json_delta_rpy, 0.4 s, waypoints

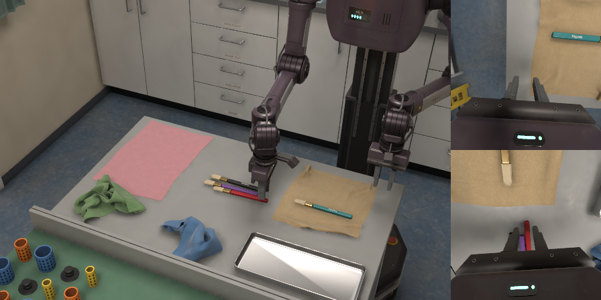R 490 -177 878, 0 0 -100, 100 7 0, 28. L 352 145 911, 11 0 -99, 0 -100 0, 30. Base. Camera 1717 273 2069, -71 -33 -62, -42 91 -1

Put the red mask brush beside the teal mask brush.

{"right": {"position": {"x": 1.7, "y": -0.5, "z": -10.0}, "rotation": {"roll": 0.0, "pitch": 0.0, "yaw": -0.5}}, "left": {"position": {"x": 0.1, "y": -0.3, "z": 0.0}}, "base": {"forward": 0.1, "left": -0.1, "turn_left": 0.0}}
